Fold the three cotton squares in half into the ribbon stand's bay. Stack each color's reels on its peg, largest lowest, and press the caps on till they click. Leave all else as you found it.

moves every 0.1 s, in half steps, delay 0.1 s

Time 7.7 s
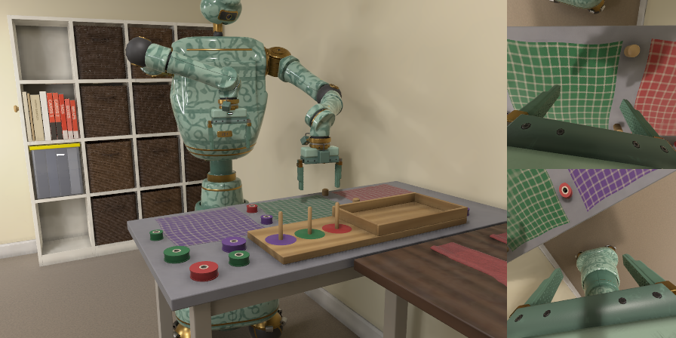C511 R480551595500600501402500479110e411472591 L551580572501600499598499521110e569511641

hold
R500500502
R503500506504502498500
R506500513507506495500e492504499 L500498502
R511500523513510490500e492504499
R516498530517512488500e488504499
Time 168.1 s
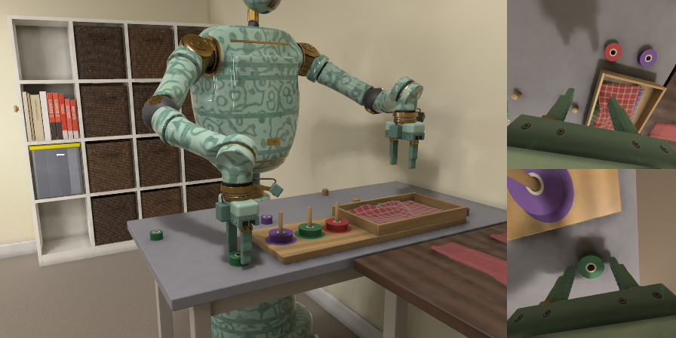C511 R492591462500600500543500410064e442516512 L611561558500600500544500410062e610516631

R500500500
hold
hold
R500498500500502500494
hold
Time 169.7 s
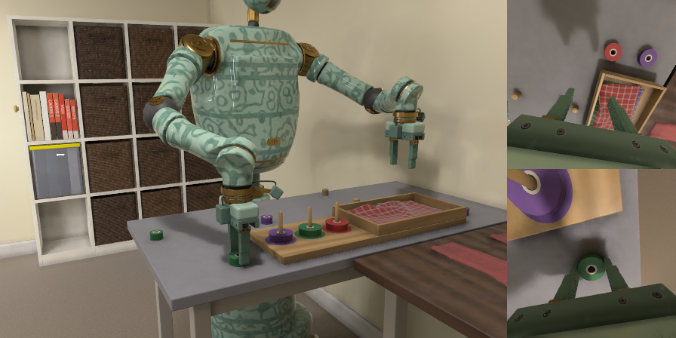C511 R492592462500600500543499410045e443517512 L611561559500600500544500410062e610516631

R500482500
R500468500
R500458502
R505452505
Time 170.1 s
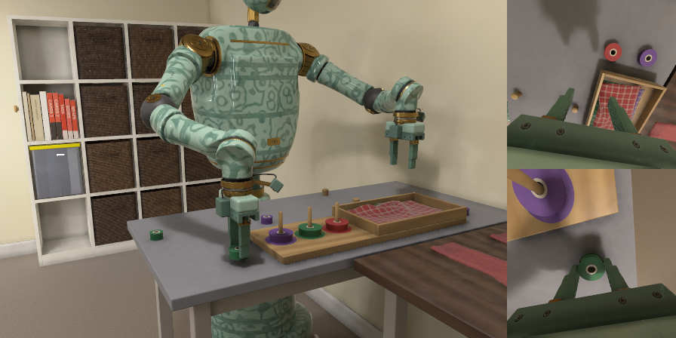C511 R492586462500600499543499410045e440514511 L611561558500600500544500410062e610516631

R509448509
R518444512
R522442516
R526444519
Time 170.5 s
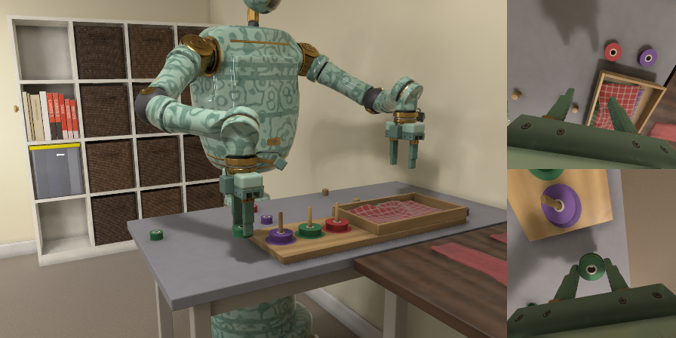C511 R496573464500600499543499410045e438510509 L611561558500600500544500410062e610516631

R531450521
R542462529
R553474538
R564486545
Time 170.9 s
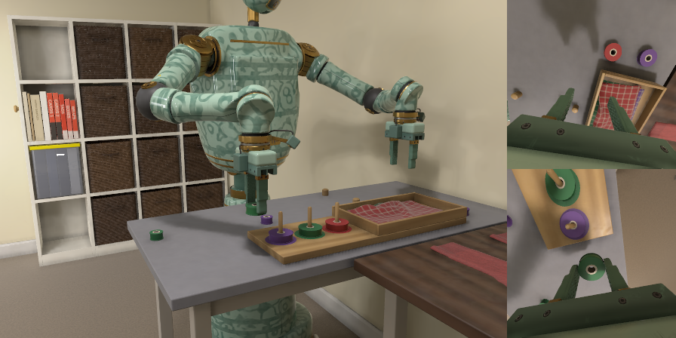C511 R505565471500600499543499410045e441508507 L611561558500600500544500410062e610516631

R570494550
R573496552
R572498550
R568500546
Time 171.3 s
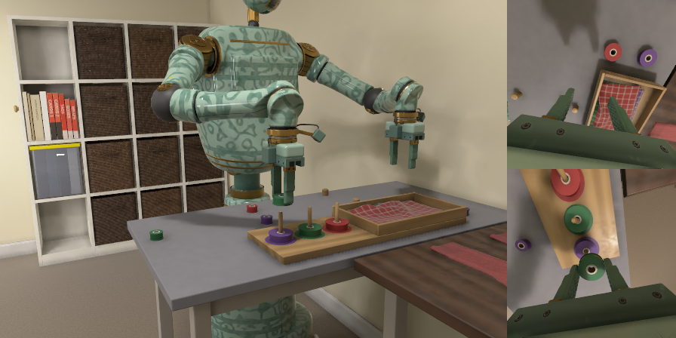C511 R521564482500600500543500410045e452510507 L611561558500600500544500410062e610516631

R559504543
R551506536
R538510528
R524510517
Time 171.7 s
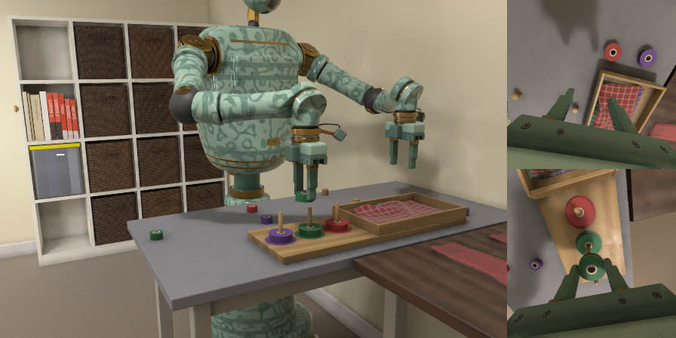C511 R531565489500600500543500410045e460511508 L611561558500600500544500410062e610516631

R513508511
R505504505
hold
hold
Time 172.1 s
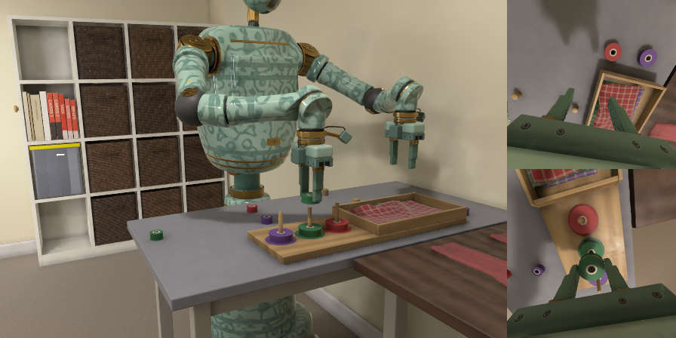C511 R534566491500600500543500410045e463512509 L611561558500600500544500410062e610516631

hold
R500502500
R500506500500498500500
R500508500
R498510500
R498510500
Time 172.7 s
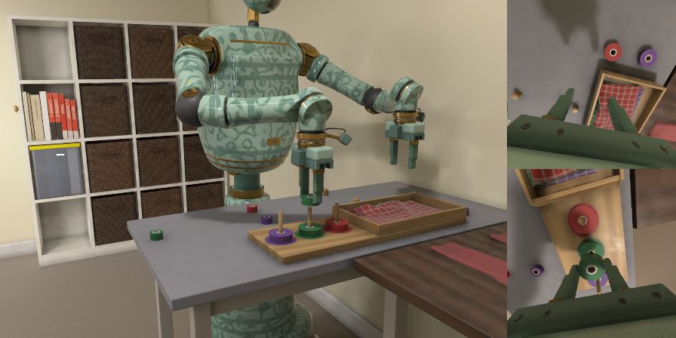C511 R534568491500600500544500410045e463513509 L611561558500600500544500410062e610516631

R500510500
R500510502
R500510502
R500510500
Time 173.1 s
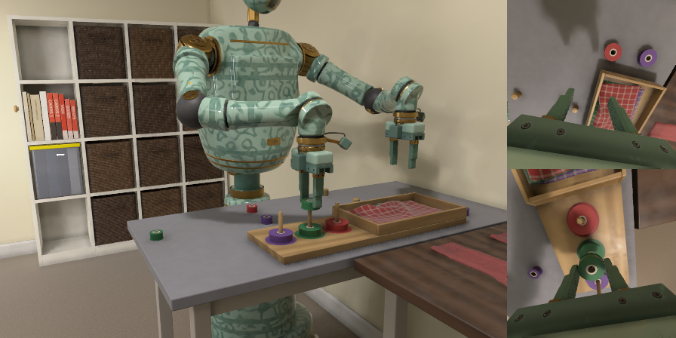C511 R534570491500600500544500410045e463514510 L611561558500600500544500410062e610516631

R500510500
R500510502
R500510502
R500510500
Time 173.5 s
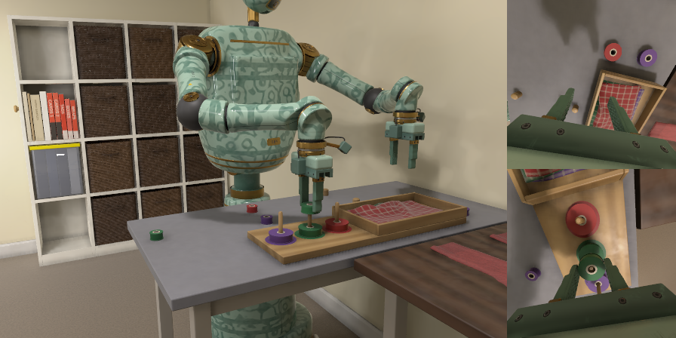C511 R534573491500600500544500410045e464515510 L611561558500600500544500410062e610516631

R500510500
R500510502
R500510502
R500510500
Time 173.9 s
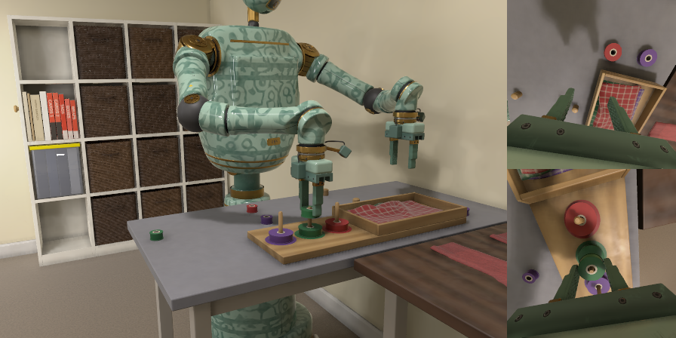C511 R534576491500600500544500410045e464516511 L611561558500600500544500410062e610516631

R500510500
R498510500
R498512500
R500510500
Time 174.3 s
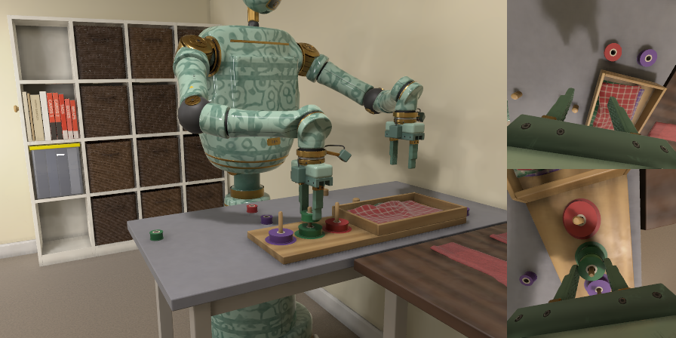C511 R534578491500600500544500410045e464517512 L611561559500600500544500410062e610516631

R500510500
R500510500
R500510502
R498510502
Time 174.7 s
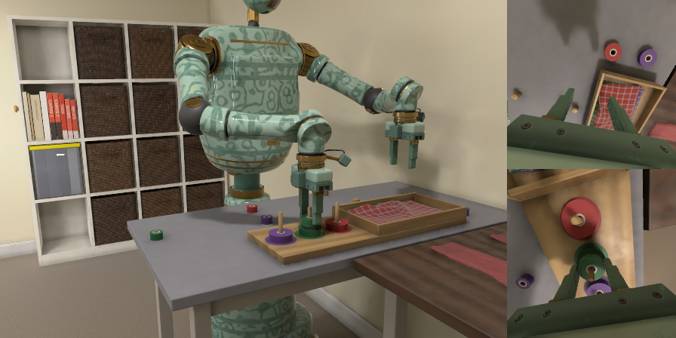C511 R534580491500600500544500410045e465518512 L611561559500600500544500410062e610516631

R498510500
R500510500
R500498500
hold
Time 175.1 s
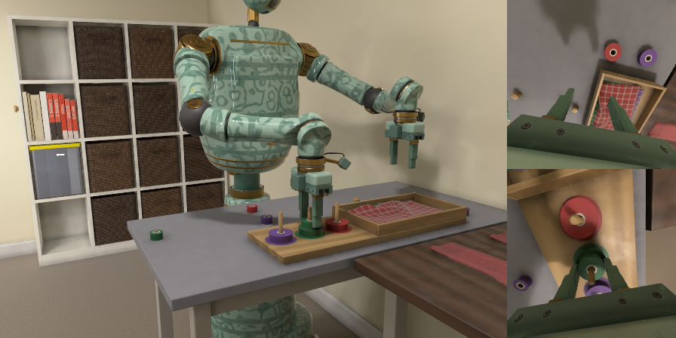C511 R534582491500600500544500410045e465519513 L611561559500600500544500410062e610516631

hold
hold
hold
hold
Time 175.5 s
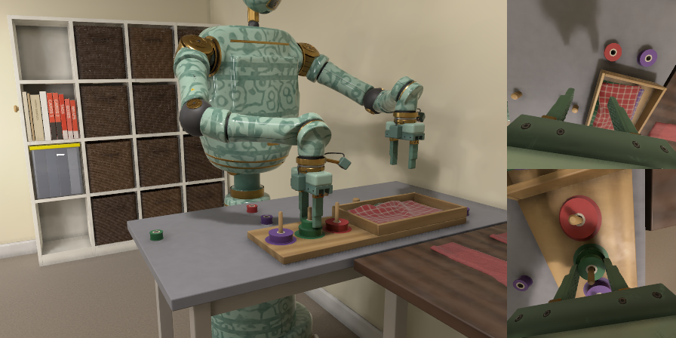C511 R534582491500600500544500410045e465519513 L611561559500600500544500410062e610516631

R500500502500500500515
hold
hold
hold
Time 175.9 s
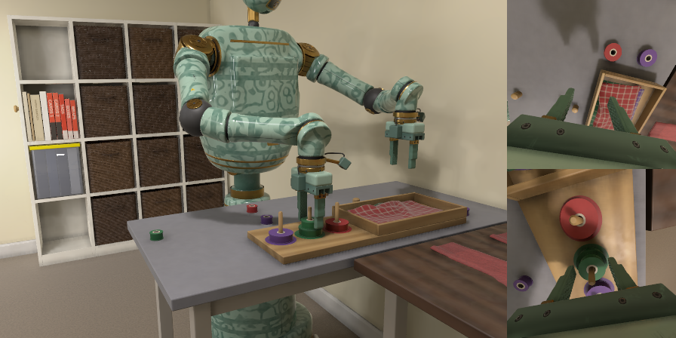C511 R534582491500600500544500410060e465519513 L611561558500600500544500410062e610516631

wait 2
R500490500
R498480500
R498466500
R496454500
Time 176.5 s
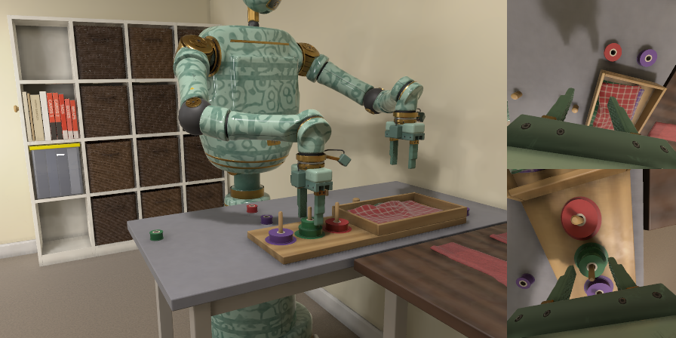C511 R534579491500600500544500410060e464518512 L611561558500600500544500410062e610516631

R486448502
R474450503
R458456505
R442468507502500500497
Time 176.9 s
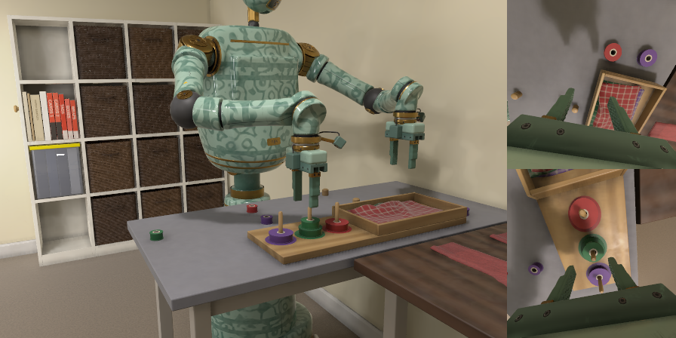C511 R530568491500600499544499410060e460514509 L611561558500600500544500410062e610516631

R426482507
R414494508
R409500511
R405502511500500502500
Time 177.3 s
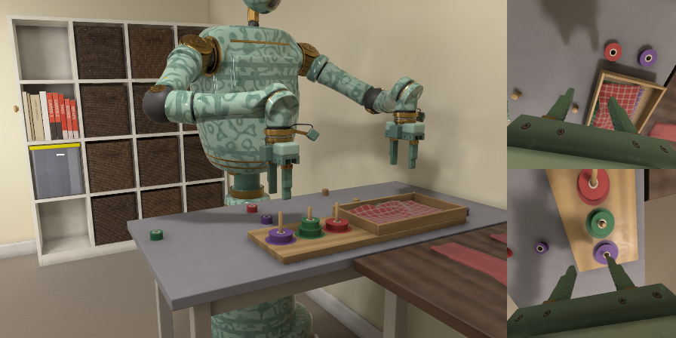C511 R510565493501600500544500410057e439509508 L611561558500600500544500410062e610516631

R405502511
R406502509500500500497
R406504509
R404502509
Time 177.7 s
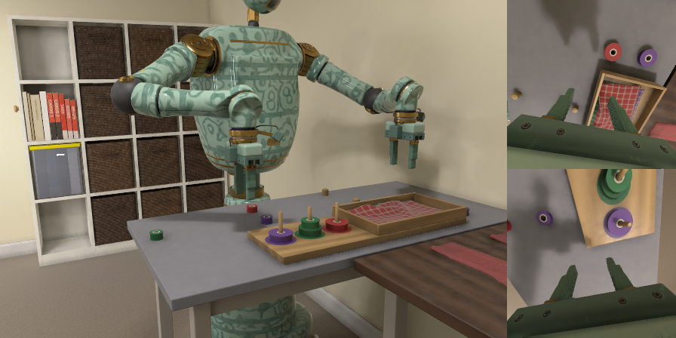C511 R489566495501600499544499410054e419502513 L611561558500600500544500410062e610516631

R405502511502500502500
R409502511
R409502511
R406502509500500500497
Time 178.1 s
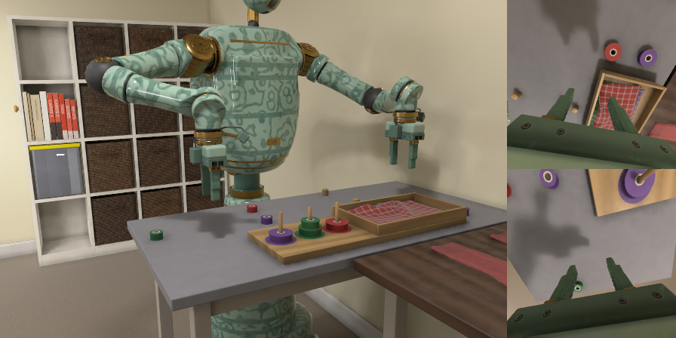C511 R471566497500600500544500410054e407492518 L611561558500600500544500410062e610516631

R406502509
R409502511
R419510510
R428522508
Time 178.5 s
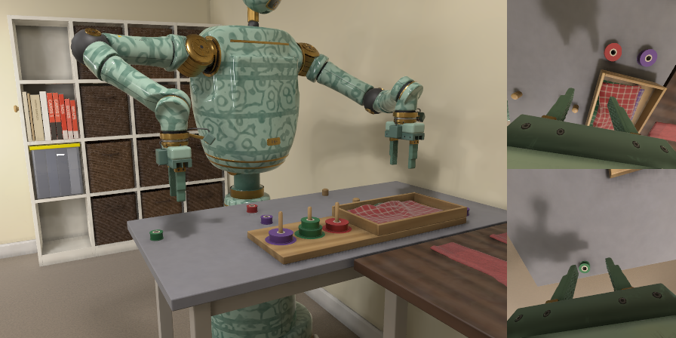C511 R451567499500600500544500410051e397474525 L611561559500600500544500410062e610516631

R444534507
R458538505500500502500
R472532503
R482522502
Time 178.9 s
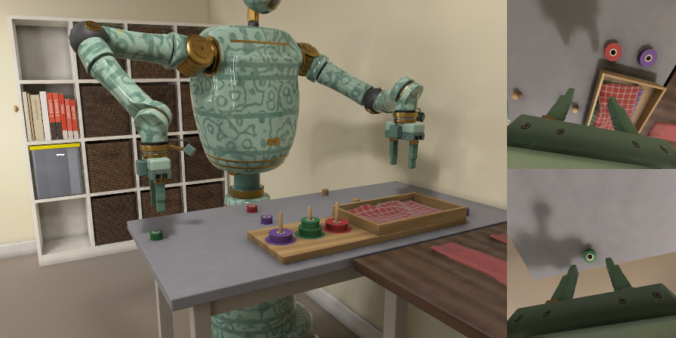C511 R439576500500600500543500410051e395469527 L611561558500600500544500410062e610516631

R490510501
hold
hold
hold
R500508500
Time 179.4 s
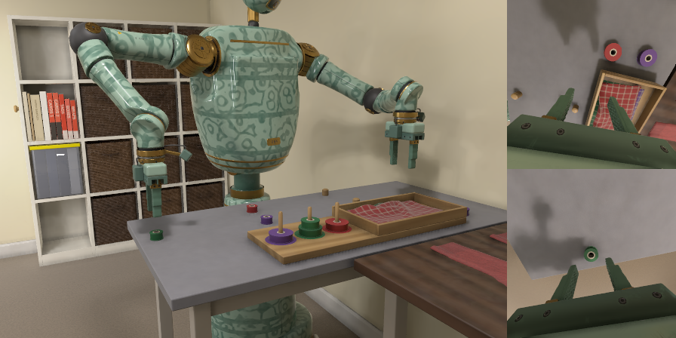C511 R438577501500600500543500410051e395470527 L611561558500600500544500410062e610516631

R500518500
R500528500
R500536502
R500536502
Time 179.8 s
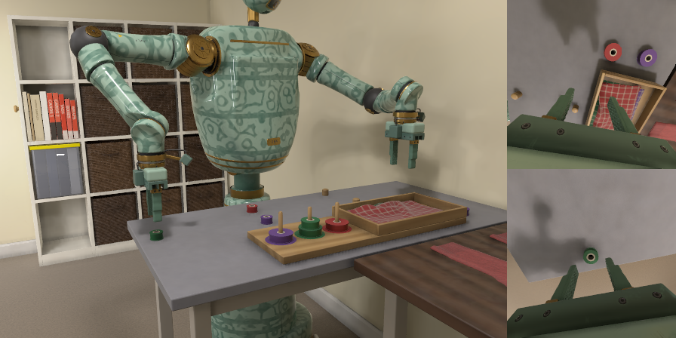C511 R438582500500600500543500410051e396474526 L611561558500600500544500410062e610516631

R500532500
R500530500
R500526500
R500520500
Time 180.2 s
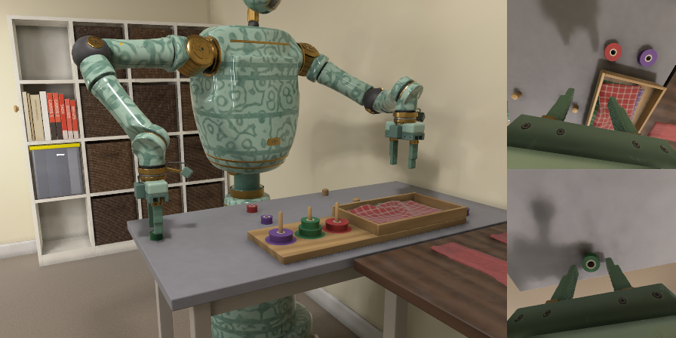C511 R438589500500600500543500410051e397479525 L611561558500600500544500410062e610516631

R500514500
hold
hold
hold
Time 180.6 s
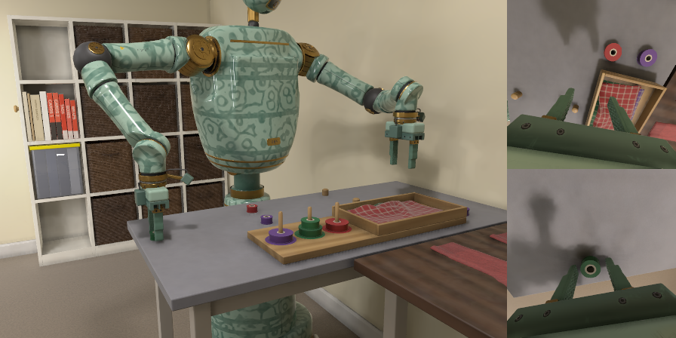C511 R438592500500600500543500410051e398482524 L611561558500600500544500410062e610516631

R500500502500500498494
hold
R498498500500500500494
hold
R500498500500500500494
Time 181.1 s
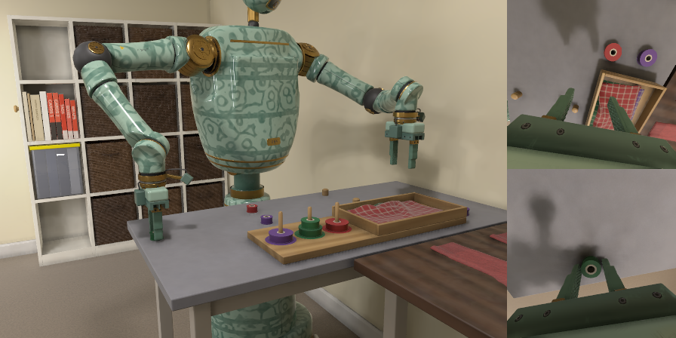C511 R438592501500600500543500410039e398481524 L611561558500600500544500410062e610516631

hold
R500500500500500500494
hold
hold
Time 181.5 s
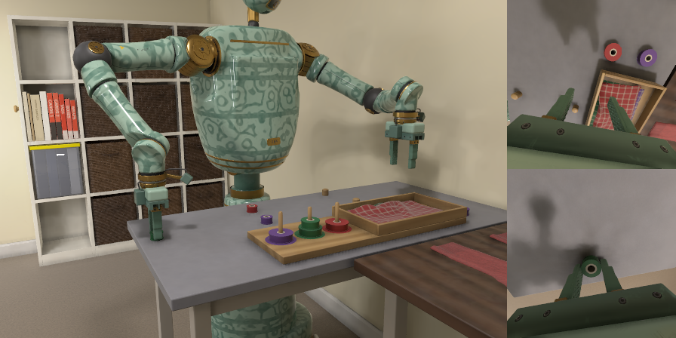C511 R438592500500600500543500410033e398481524 L611561558500600500544500410062e610516631

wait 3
R500492502
R500484502
R500472500
R502460500
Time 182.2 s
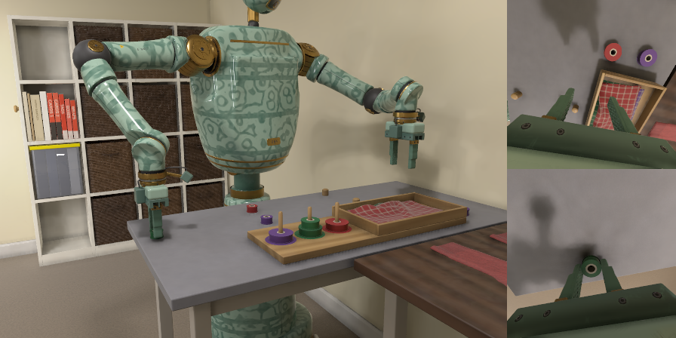C511 R438590501500600500543500410033e397480525 L611561558500600500544500410062e610516631

R506452501
R510448501
R518446500
R526444497
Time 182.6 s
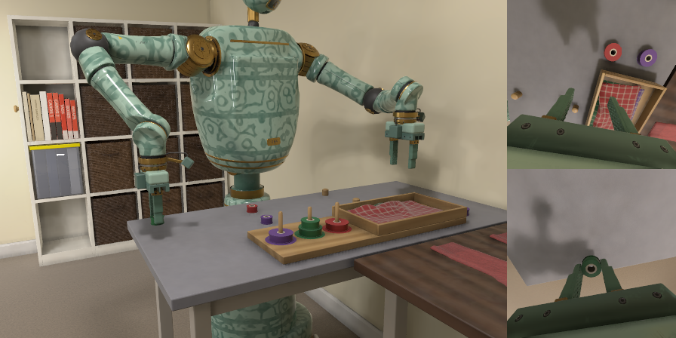C511 R439580500500600500543500410033e396473526 L611561558500600500544500410062e610516631

R528444497
R534448498
R546460497
R558472495
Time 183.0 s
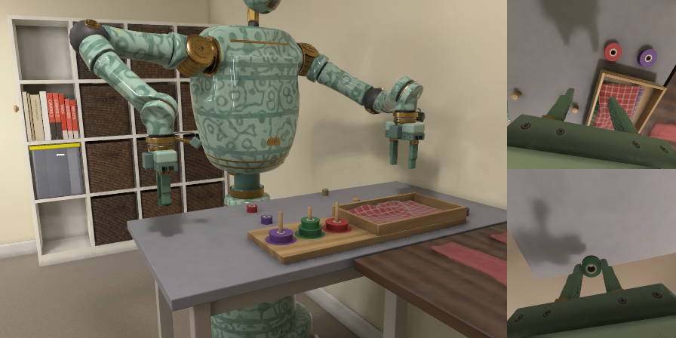C511 R446568500500600500543500410033e395468527 L611561559500600500544500410062e610516631

R572486492
R581496490
R586500492
R588498492
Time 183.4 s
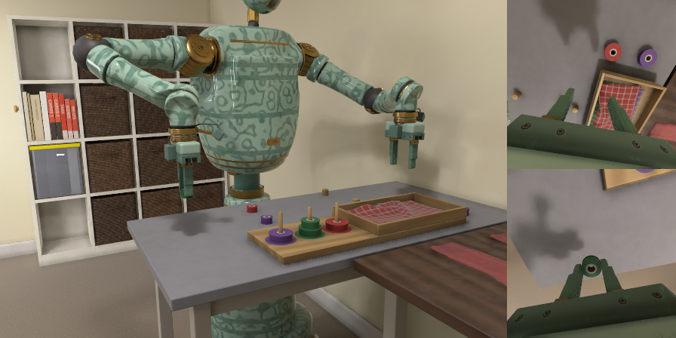C511 R463564498500600501544501410033e401485521 L611561558500600500544500410062e610516631

R588498492e553572470
R586500492
R585500490
R584500492
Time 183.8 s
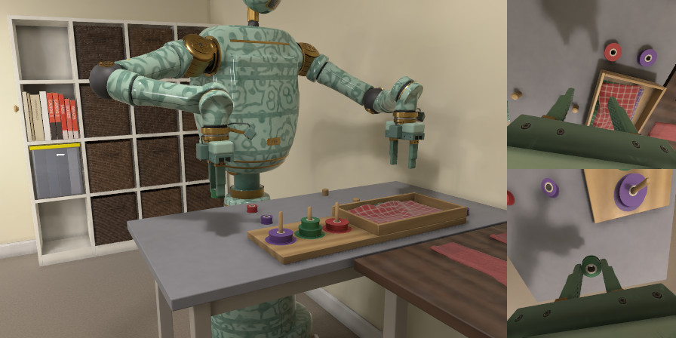C511 R480564496500600501544501410033e411497516 L611561558500600500544500410062e610516631

R586498492
R586498492
R586498492
R584498492
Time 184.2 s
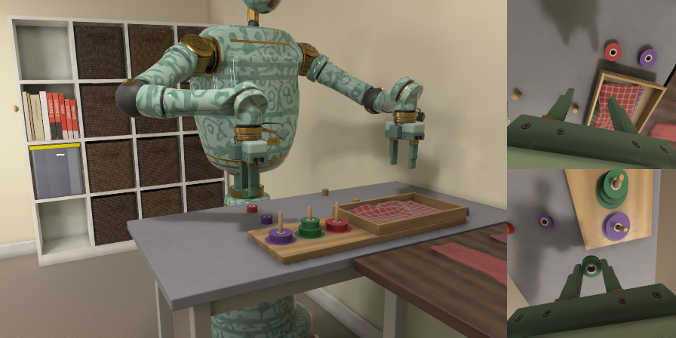C511 R500564494500600501544501410033e429507510 L611561558500600500544500410062e610516631

R584498492498502498500
R584498492
R578502493
R568506494
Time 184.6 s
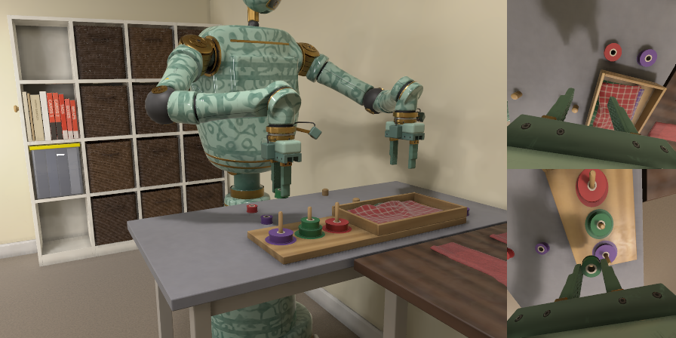C511 R519564492500600500543500410033e448511508 L611561558500600500544500410062e610516631

R554510496
R542512497
R526512497
R514508498
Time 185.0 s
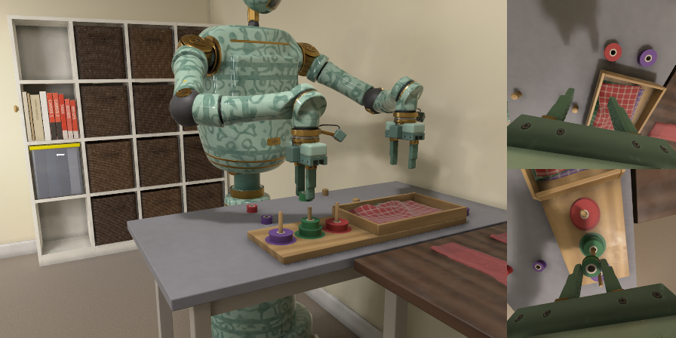C511 R532566491500600500543500410033e461513509 L611561558500600500544500410062e610516631

R506504499
hold
hold
hold
R498502502
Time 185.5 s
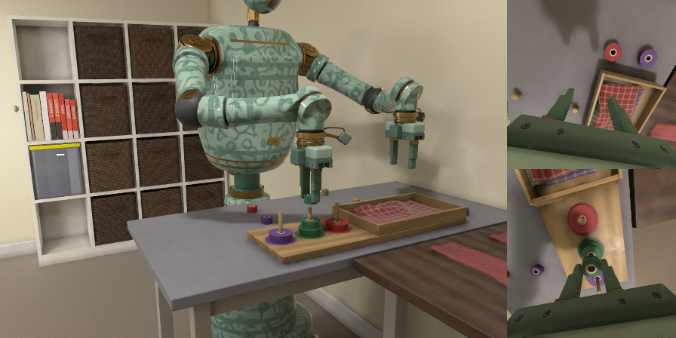C511 R534567491500600500543500410033e463513509 L611561558500600500544500410062e610516631

R498506502
R498508502
R500510500
R500510500
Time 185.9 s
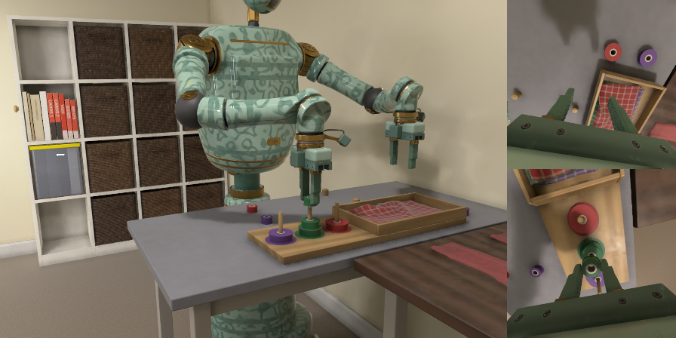C511 R533569491500600500543500410033e463514510 L611561558500600500544500410062e610516631

R498510502
R498510502
R500510500
R500510500
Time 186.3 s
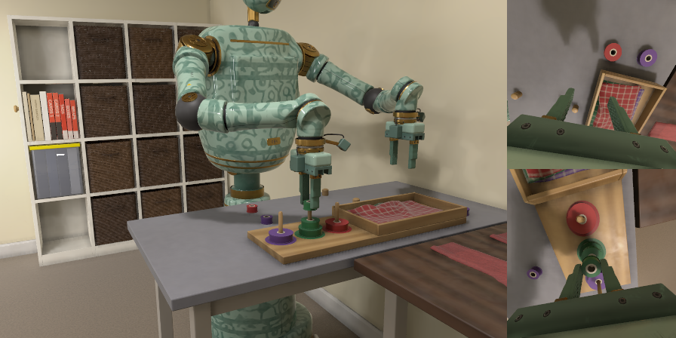C511 R533571491500600500543500410033e463515510 L611561558500600500544500410062e610516631

R500510500
R500510500
R498510502
R498510502
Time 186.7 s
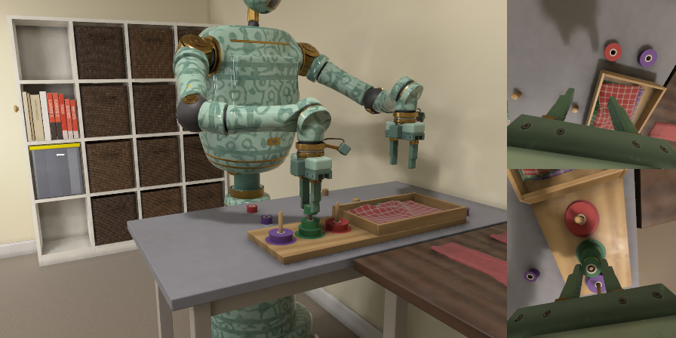C511 R533574491500600500543500410033e463516511 L611561558500600500544500410062e610516631

R500510500
R500508500
R500508500
R500510500
